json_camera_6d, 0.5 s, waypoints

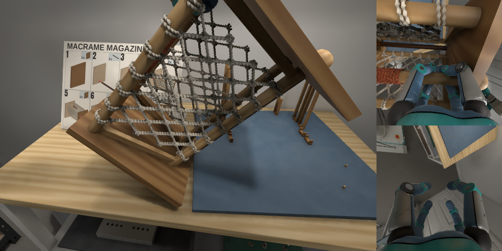R 371 -11 -23, 19 61 77, 95 -31 2, 45, tips 0 -29 123, 29 0 123, 0 29 123, -29 0 123. L 32 -178 267, 73 60 31, 54 -80 27, 0, tips 0 7 117, 4 0 117, 0 -6 118, -4 0 119. Base. Head 37 34. Camera 379, 0 -83 -56
{"right": {"position": [0.371, -0.011, -0.023], "rotation": [-0.248, -0.726, 0.641, 0.951, -0.310, 0.017], "gripper": 0.045, "thumb": [0.000, -0.029, 0.123], "index": [0.029, 0.000, 0.123], "middle": [0.000, 0.029, 0.123], "ring": [-0.029, 0.000, 0.123]}, "left": {"position": [0.032, -0.178, 0.267], "rotation": [-0.414, 0.032, 0.910, 0.539, -0.797, 0.273], "gripper": 0.000, "thumb": [0.000, 0.007, 0.117], "index": [0.004, 0.000, 0.117], "middle": [0.000, -0.006, 0.118], "ring": [-0.004, 0.000, 0.119]}, "base": [0.000, 0.000, 0.000], "head": [0.646, 0.594]}

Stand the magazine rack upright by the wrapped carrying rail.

{"right": {"position": [0.371, -0.010, -0.024], "rotation": [-0.241, -0.727, 0.643, 0.953, -0.304, 0.014], "gripper": 0.045, "thumb": [0.000, -0.029, 0.123], "index": [0.030, 0.000, 0.123], "middle": [0.000, 0.029, 0.123], "ring": [-0.030, 0.000, 0.123]}, "left": {"position": [0.030, -0.180, 0.263], "rotation": [-0.417, 0.027, 0.908, 0.543, -0.794, 0.273], "gripper": 0.000, "thumb": [0.000, -0.011, 0.102], "index": [-0.025, 0.000, 0.089], "middle": [0.000, 0.026, 0.088], "ring": [0.029, 0.000, 0.085]}, "base": [0.000, 0.000, 0.000], "head": [0.643, 0.593]}
